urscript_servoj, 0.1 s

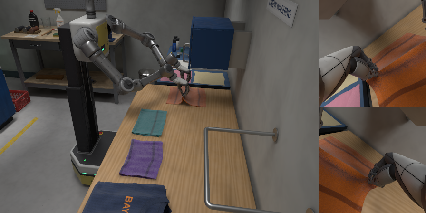R joints 39 12 -48 79 -2 -70 61, 725 -25 883, 14 0 -99, 99 -2 14, 0, tips 17 40 135, 24 57 136, 6 55 136, -12 51 131. L joints 49 45 -75 91 15 -53 81, 730 190 883, 15 -1 -99, -99 3 -15, 0, tips 17 -42 135, 26 -55 136, 9 -54 135, -12 -52 131. Torso joints 825. Base. Camera 775 -1695 1749, -12 85 -51, 99 14 1
servoj([0.6727, 0.2052, -0.8443, 1.3865, -0.0401, -1.2188, 1.0652]) # right
rq_move(255) # right
set_thumb([0.017, 0.040, 0.135]) # right
set_index([0.024, 0.057, 0.136]) # right
set_middle([0.006, 0.055, 0.136]) # right
set_ring([-0.012, 0.051, 0.131]) # right
servoj([0.8555, 0.7794, -1.3028, 1.5932, 0.2532, -0.9261, 1.4173]) # left
rq_move(255) # left
set_thumb([0.017, -0.042, 0.135]) # left
set_index([0.026, -0.055, 0.136]) # left
set_middle([0.009, -0.054, 0.135]) # left
set_ring([-0.012, -0.052, 0.131]) # left
set_torso([0.825])
set_base([0.000, 0.000, 0.0000])

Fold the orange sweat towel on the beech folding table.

servoj([0.6489, 0.2373, -0.8646, 1.4888, -0.0821, -1.2605, 1.0942]) # right
set_thumb([0.021, 0.079, 0.117]) # right
set_index([0.021, 0.036, 0.126]) # right
set_middle([0.006, 0.043, 0.129]) # right
set_ring([-0.012, 0.052, 0.131]) # right
servoj([0.8460, 0.8151, -1.3011, 1.6849, 0.2001, -0.9843, 1.4635]) # left
set_thumb([0.022, -0.078, 0.117]) # left
set_index([0.020, -0.034, 0.126]) # left
set_middle([0.006, -0.044, 0.130]) # left
set_ring([-0.012, -0.051, 0.131]) # left
set_torso([0.826])
